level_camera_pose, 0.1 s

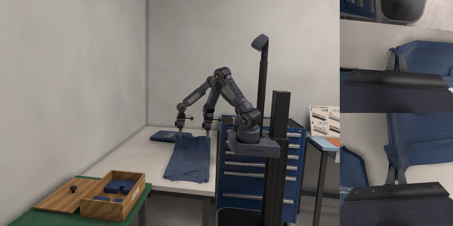R 93 502 1908, 0 100 0, -18 0 -98, 7. L 297 502 1869, 0 100 1, -19 1 -98, 8. Base. Camera 614, 0 17 99, 100 -2 0
R523625727500600500482500402007 L574626717500600501481501402008 B500500500

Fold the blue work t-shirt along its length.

R522621723500600500482500402008 L574621713500600500481500402004
